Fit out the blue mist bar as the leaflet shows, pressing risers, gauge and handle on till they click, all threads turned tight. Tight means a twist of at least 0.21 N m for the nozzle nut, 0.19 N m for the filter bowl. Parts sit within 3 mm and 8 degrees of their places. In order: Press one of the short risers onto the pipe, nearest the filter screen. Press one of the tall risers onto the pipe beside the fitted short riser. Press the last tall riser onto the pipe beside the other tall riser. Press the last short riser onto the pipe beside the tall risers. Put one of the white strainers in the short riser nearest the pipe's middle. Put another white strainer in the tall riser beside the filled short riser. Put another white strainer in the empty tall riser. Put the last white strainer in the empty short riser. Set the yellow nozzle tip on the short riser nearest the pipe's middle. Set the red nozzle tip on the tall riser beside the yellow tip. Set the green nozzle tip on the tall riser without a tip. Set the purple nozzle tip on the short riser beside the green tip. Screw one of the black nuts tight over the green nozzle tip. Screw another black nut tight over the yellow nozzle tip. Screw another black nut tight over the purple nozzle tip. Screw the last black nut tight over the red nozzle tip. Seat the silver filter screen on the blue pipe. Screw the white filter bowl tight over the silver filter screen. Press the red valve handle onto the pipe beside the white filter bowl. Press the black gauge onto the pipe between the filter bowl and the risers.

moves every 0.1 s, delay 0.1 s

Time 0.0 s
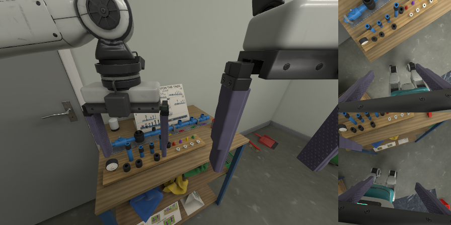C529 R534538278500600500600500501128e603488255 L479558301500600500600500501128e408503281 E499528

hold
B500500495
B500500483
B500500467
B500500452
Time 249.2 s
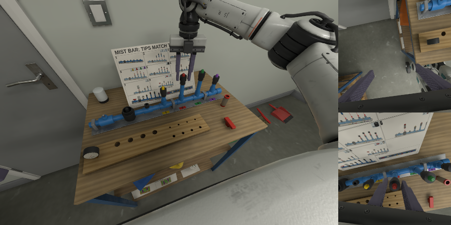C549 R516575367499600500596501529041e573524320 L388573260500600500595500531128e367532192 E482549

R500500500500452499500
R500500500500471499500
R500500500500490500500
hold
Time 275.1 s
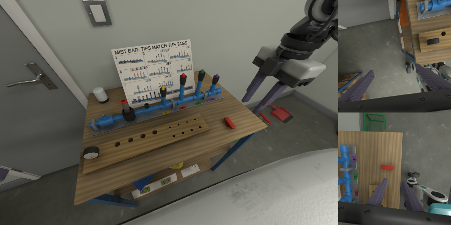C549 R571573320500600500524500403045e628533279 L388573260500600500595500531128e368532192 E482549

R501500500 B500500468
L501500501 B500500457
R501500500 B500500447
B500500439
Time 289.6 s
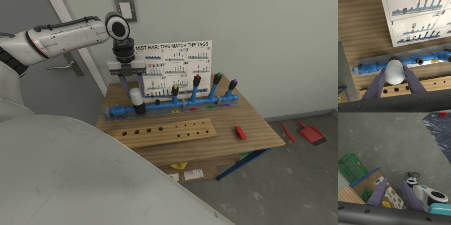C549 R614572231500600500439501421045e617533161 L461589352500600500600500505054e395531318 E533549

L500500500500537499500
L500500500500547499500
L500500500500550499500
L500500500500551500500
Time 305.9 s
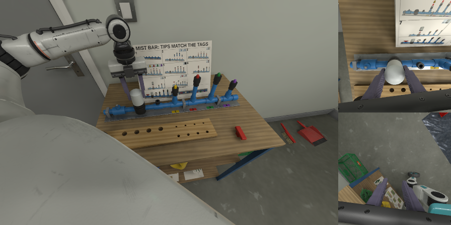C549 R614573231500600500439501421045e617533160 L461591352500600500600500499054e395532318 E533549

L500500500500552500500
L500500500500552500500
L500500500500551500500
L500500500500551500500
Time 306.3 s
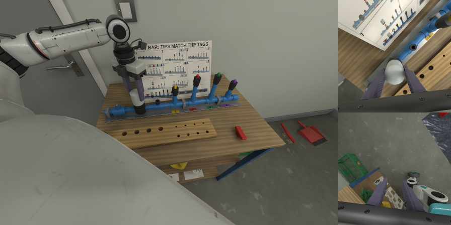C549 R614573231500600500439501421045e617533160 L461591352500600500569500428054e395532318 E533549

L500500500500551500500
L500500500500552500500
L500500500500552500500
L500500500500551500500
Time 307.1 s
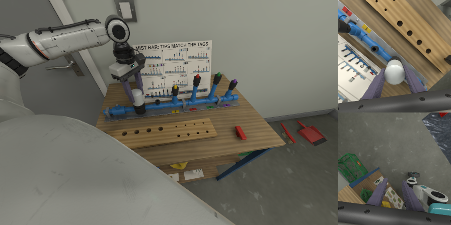C549 R614572231500600500439501421045e617533160 L461591352500600500433500425054e395532318 E533549

L500500500500552500500
L500500500500551500500
L500500500500551500500
L500500500500551500500e501497500
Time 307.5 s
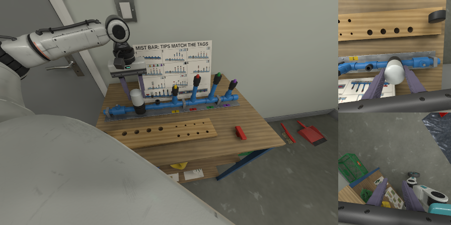C549 R614572231500600500439501421045e617533160 L461591352500600500400500495054e395533318 E533549

L500501500500551500500
L500501500500552500500
L500500500500548500512
L500500500500529500500
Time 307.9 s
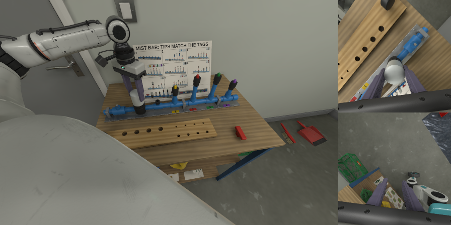C549 R614573231500600500439501421045e617533160 L461591352500600500432500573054e395532318 E533549

L500500500500510500500
hold
L500500500500498500500
L500500500500489500500
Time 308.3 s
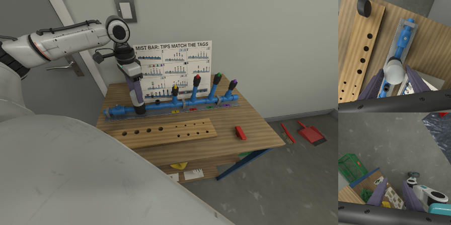C549 R614573231500600500439501421045e617533160 L461591352500600500439500579066e395532318 E533549

L500500500500477500500
L500501500500464500500
L500501500500454500500
L500500500500450500500e500497499
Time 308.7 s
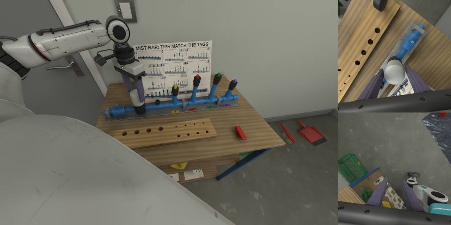C549 R614573231500600500439501421045e617533160 L461592352500600500411500546066e395533318 E533549

L500499500500449500500
L500499500500449500500
L500500500500449500500
L500500500500448500500
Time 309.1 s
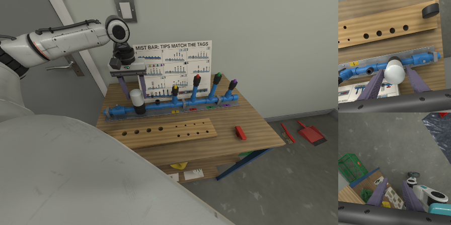C549 R614572231500600500439501421045e617533160 L461591352501600500408501460066e395532318 E533549

L500500500500449500500
L500500500500449500500
L500500500500449500500e501497500
L500500500500449500500
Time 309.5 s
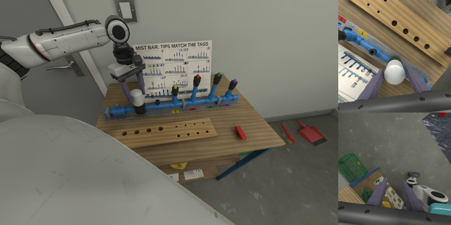C549 R614572231500600500439501421045e617533160 L461591352500600501464501407066e395532318 E533549

L500500500500449500500
L500500500499449500500
L500500500499449500500
L500500500500449500500
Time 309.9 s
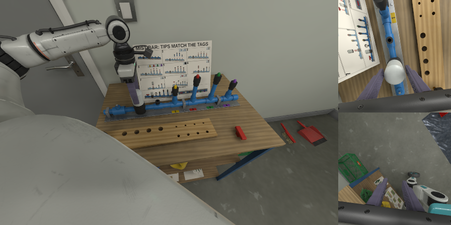C549 R614572231500600500439501421045e617533160 L461591352500600500541500409066e395532318 E533549

L500500500500449500500e500496499
L500500500500449500500
L500500500500449500500
L500501499500449500500
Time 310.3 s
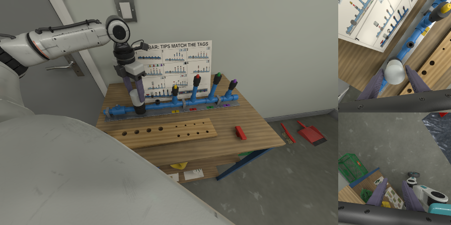C549 R614572230500600500439501421045e617533160 L461591352500600500590500456066e395531318 E533549

L500500500500449500500
L500500500500449500500
L500500500500452500500
L500500500500471500500
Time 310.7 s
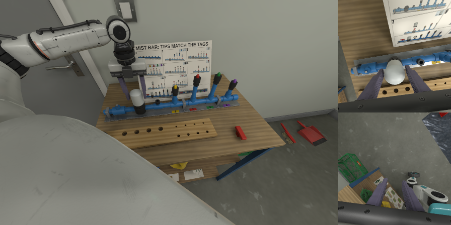C549 R614572231500600500439501421045e617533160 L461591352499600500592500540066e395532318 E533549

L500500500500491499500
hold
L500500500500500500460
L500500500500500500460
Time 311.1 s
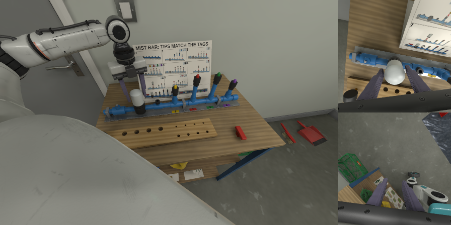C549 R614572231500600500439501421045e617533161 L461591352500600500588500548066e395532318 E533549

L500500500500500500460
hold
L500500500500500500460
L500500500500500500490
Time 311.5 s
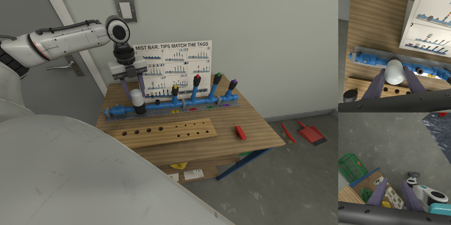C549 R614572231500600500439501421045e617533161 L461591352500600500588500548053e395532318 E533549

L500500500500500500490
L500500500500500500490
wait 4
L500500500500511500500
L500500500500523500500
L500500500500535500500e501497500
L500500500500544500500
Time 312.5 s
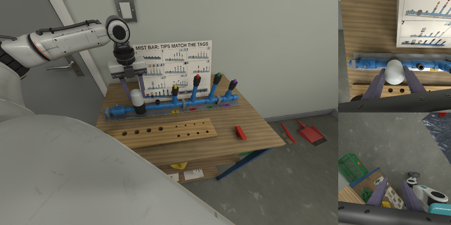C549 R614572231500600500439501421045e617533160 L461591352500600500599500517053e395532318 E533549

L500500500500548500500
L500500500500549501500
L500500500500548500500
L500500500500548500500
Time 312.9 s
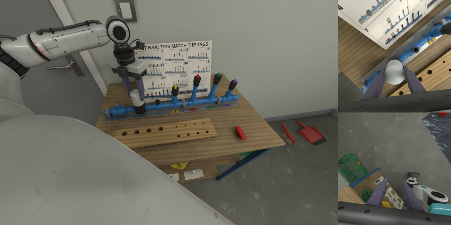C549 R614573231500600500439501421045e617533160 L461591352500600500579500438053e395532318 E533549

L500500500500549501500
L500500500500549500500e500496499
L500500500500549500500
L500500500500549500500
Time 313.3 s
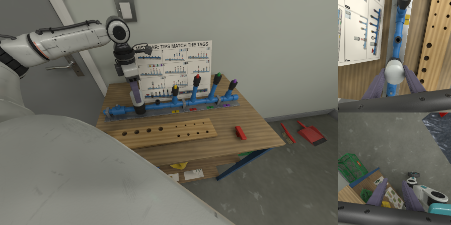C549 R614572231500600500439501421045e617533160 L461591352500600500514500401053e395531318 E533549

L500500500501549500500
L500500500501548500500
L500500500500541500500
L500500500500532500500
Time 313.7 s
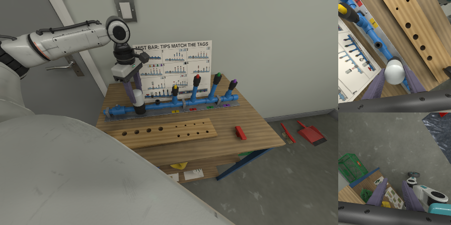C549 R614572231500600500439501421045e617533160 L461592352500600500450500413053e395532318 E533549

L500500500501522500500
L500500500501514500500
L500500500500511500500
L500500500500511500500
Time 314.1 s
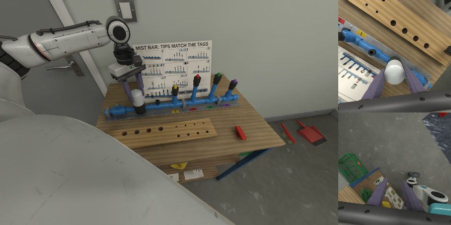C549 R614572231500600500439501421045e617533160 L461592352500600500432500427053e395532318 E533549

L500500500501510500500
L500500500501510500500
L500500500500511500500
L500500500500511500500
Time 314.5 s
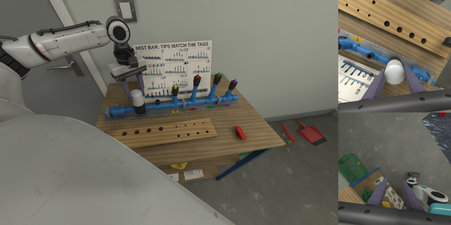C549 R614572231500600500439501421045e617533160 L461592352500600500423500437053e395532318 E533549

L500500500501511500500
L500500500500511500500
L500500500500496500500
hold
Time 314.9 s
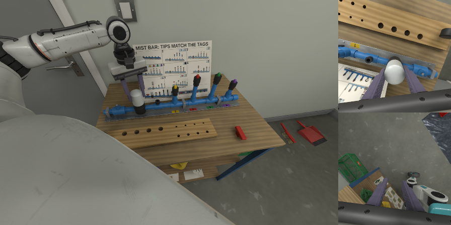C549 R614572231500600500439501421045e617533160 L461592352500600500418500443053e395533318 E533549

hold
hold
hold
L500500500500512500500
L500500500500522500500
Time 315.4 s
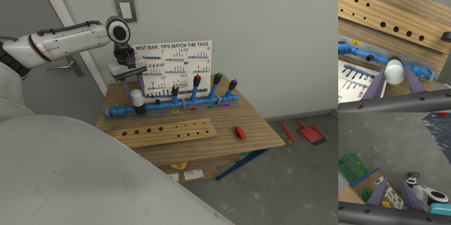C549 R614572231500600500439501421045e617533160 L461592352500600500413500451053e395533318 E533549

L500500500500517500500
hold
hold
L500500500500505500526
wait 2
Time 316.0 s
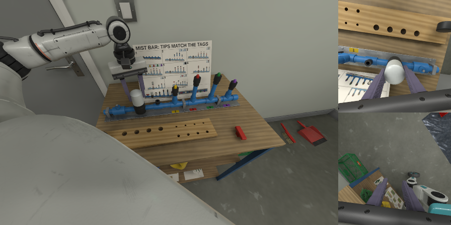C549 R614572231500600500439501421045e617533160 L461592353500600500410500457054e395533318 E533549

hold
hold
hold
L500498500
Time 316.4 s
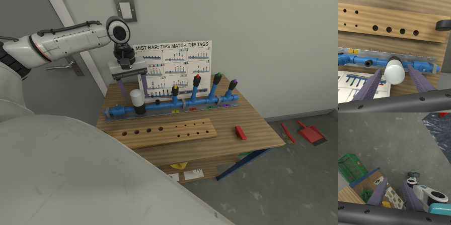C549 R614572231500600500439501421045e617533160 L461592352500600500408500460080e395533318 E533549

L500491500
L500482500
L501477500500499500500
L502477499500497500465
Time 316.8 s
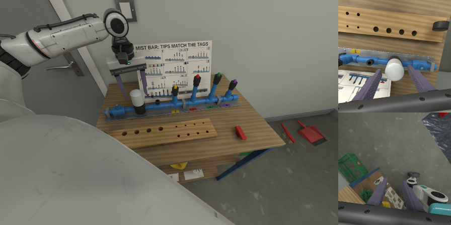C549 R614572231500600500439501421045e617533160 L461585352500600500409500460080e396532318 E533549

L510481495500491500500
L520485489500483500500
L533492484500476500500e521488514
L542498480499471500500
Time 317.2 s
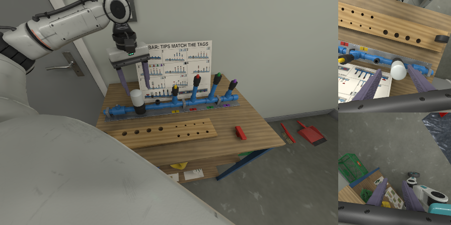C549 R614572231500600500439501421045e617533161 L473578347500600500425500434054e401528323 E533549

L547503478499469500500
L548507478500468500500
L548509480500467499500
L548510481500467499500e540492514
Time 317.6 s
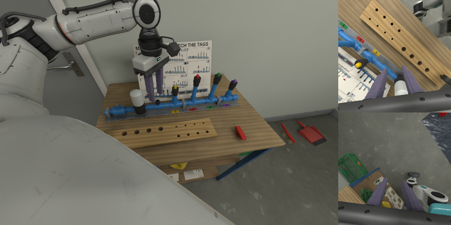C549 R614573231500600500439501421045e617533161 L494581337500600500465500406045e418525331 E533549

L548511482500468499500e543492512
L549510483500468499500e545494510
L549511484500467499500e547495507
L549513485500467499500
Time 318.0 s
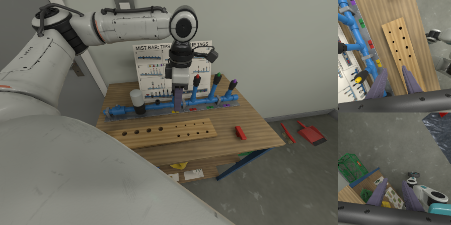C549 R614572231500600500439501421045e617533161 L516586330499600500515500401045e439521335 E533549

L549513486500468499500
L549512487500468499500
L549512487500467499500
L550513488500467499500
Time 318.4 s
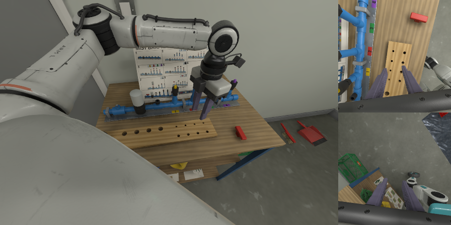C549 R614572231500600500439501421045e617533161 L535591324499600500555500417045e461522334 E533549

L550514490500468499500e547502487
L550514491500468499500
L550513492501467499500
L550515493501467499500
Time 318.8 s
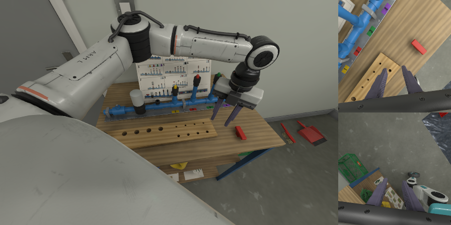C549 R614572231501600500439501421045e617533161 L558597320499600500589501454045e483525327 E533549

L550517494500468499500
L548518495500469499500
L537518497501474499500
L524516499501481499500
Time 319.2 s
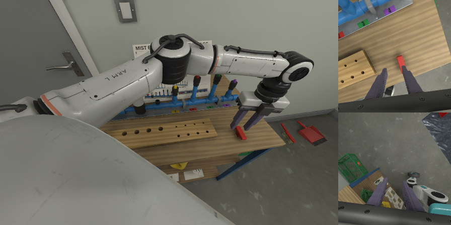C549 R614573231500600500439501421045e617533161 L577605317499600499600501498045e503532312 E533549

L512510501501490499500
hold
hold
hold
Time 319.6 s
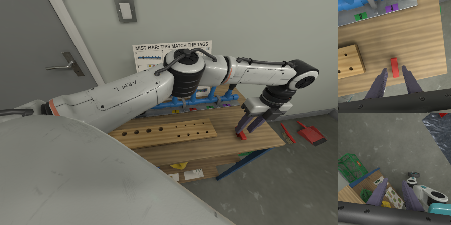C549 R614572231500600500439501421045e617533160 L580608317499600500600501507045e506534308 E533549

L501508502500501499500
L502517503500502499500
L501520502
L500517500e500506499
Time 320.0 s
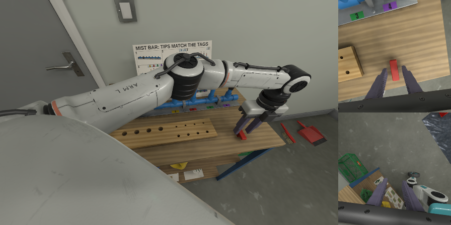C549 R614572231500600500439501421045e617533160 L581615318500600500600500505045e507538308 E533549

L500510500
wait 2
L500500500500500500460
L500500500500500500460
L500500500500500500460
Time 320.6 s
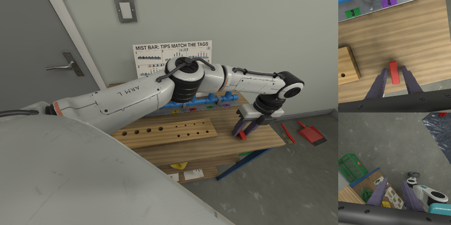C549 R614572231500600500439501421045e617533160 L581616318500600500600500505045e507538308 E533549

hold
L500500500500500500462
hold
L500498500
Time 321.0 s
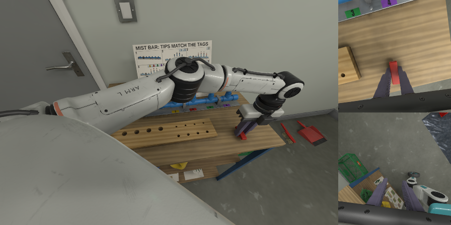C549 R614572231500600500439501421045e617533160 L581616318500600500600500505021e507538308 E533549

L500488500
L498478501
L489474504
L479475508500501500500
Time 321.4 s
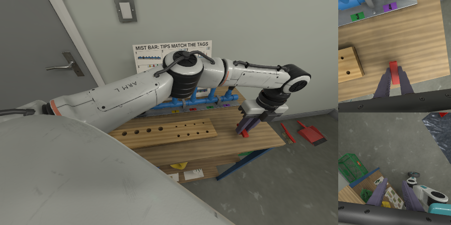C549 R614572231500600501439501421045e617533161 L579608318501600501600499505021e504534311 E533549

L468476512e469478529
L461478515
L457481517
L455483517499501501500
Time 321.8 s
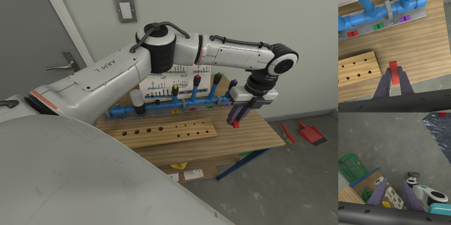C549 R614572231500600501439501421045e617533160 L560597326501600501600499503021e487525325 E533549

L454484517
L454485517e456489517
L454488517e457489513
L456492517
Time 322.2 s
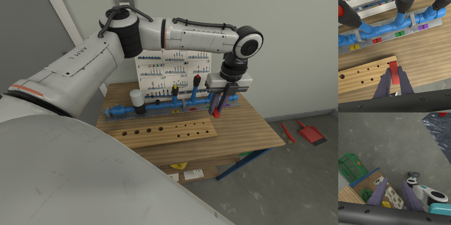C549 R614572231500600501439501421045e617533160 L543592332501600501600499503021e467521333 E533549

L466500513500501501500
L478506509
L489506505
hold
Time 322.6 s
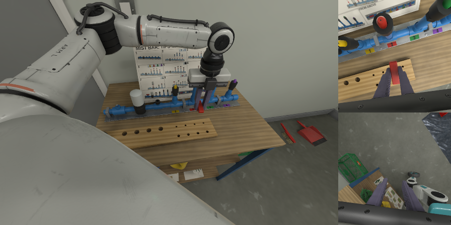C549 R614572231500600500439501421045e617533160 L532593337501600501600499502021e456521335 E533549

hold
hold
B498500505
B492500518
L499500500 B485500535
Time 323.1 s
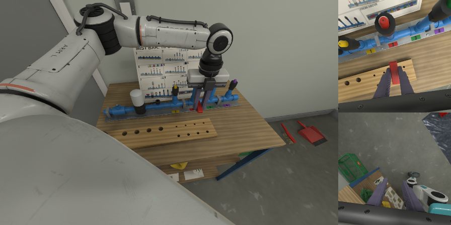C549 R614573231500600500439500421045e617533160 L532593336500600501600500502021e456521335 E533549

R498499500 B479499549
R499499501 L498500500 B475498558
B474498560
B477499554
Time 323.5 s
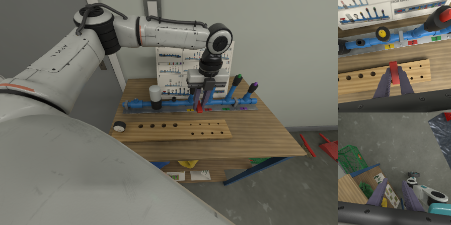C549 R614572231500600500439500421045e618533163 L532593337501600501600499502021e452521333 E533549

B482500542
L501500500 B489500526
R501501500
R501501499 L502500500
